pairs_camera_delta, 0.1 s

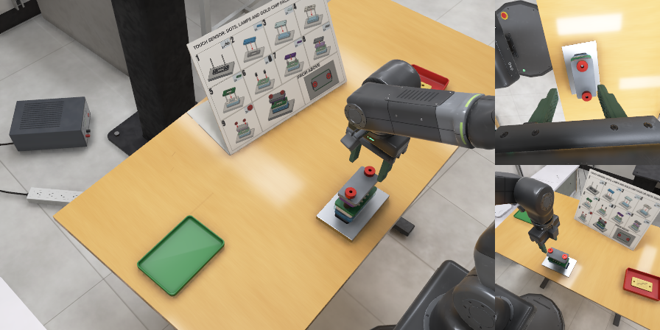R 247 1 1104, 0 60 80, -71 -56 42, 60. Base. Camera 1863, 0 -60 -80

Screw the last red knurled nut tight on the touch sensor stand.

position x=+12 y=-14 z=-13 rotation rx=+0.0 ry=-15.8 rz=-21.9 | base forward=+0 left=+0 turn_left=+0.0
